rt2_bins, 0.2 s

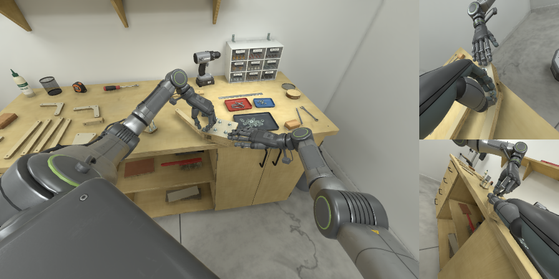R 681 244 911, -3 39 -92, -10 92 39, 27, tips 66 123 89, 30 164 123, 5 172 131, -20 166 123, -47 145 104. L 640 469 982, -1 1 -100, -44 90 1, 18, tips 19 -38 148, 28 -74 149, 8 -74 149, -12 -49 73, -26 -48 64. Camera 122 52 1545, 58 42 -70, 59 -81 0

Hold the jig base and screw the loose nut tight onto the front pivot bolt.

0 128 128 128 128 128 128 228 128 128 128 128 128 128 128 128 128 128 128 128 128 128 128 128 127 128 129 128 185 216 127 128 128 128 129 128 128 129 128 128 128 128 128 128 129
